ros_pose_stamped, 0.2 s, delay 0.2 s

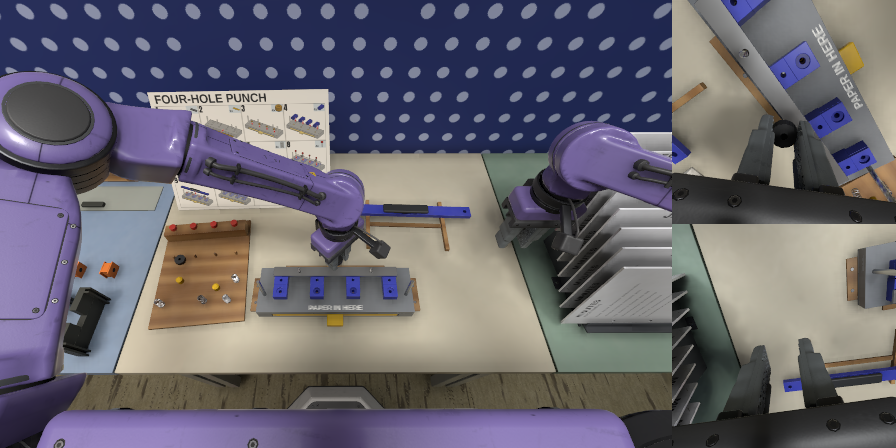R 409 -324 217, 0 0 -100, 0 100 0, 29. L 421 -3 115, 0 1 -100, -70 71 1, 23. Base. Head 0 57. Camera 120 0 717, 54 0 -84, 0 -100 0
right_pose: {position: {x: 0.4095, y: -0.3239, z: 0.2174}, orientation: {x: 0.001, y: -1.000, z: 0.000, w: 0.002}}
right_gripper: {position: 0.0295}
left_pose: {position: {x: 0.4210, y: -0.0029, z: 0.1146}, orientation: {x: -0.379, y: 0.925, z: 0.006, w: 0.000}}
left_gripper: {position: 0.0228}
base: {forward: 0.0000, left: 0.0000, turn_left: 0.000}
head: {pan: -0.002, tilt: 0.999}

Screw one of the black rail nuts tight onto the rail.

right_pose: {position: {x: 0.4094, y: -0.3240, z: 0.2173}, orientation: {x: 0.001, y: -1.000, z: 0.000, w: 0.002}}
right_gripper: {position: 0.0300}
left_pose: {position: {x: 0.4165, y: -0.0775, z: 0.1180}, orientation: {x: -0.468, y: 0.884, z: 0.000, w: 0.001}}
left_gripper: {position: 0.0002}
base: {forward: 0.0001, left: 0.0000, turn_left: 0.000}
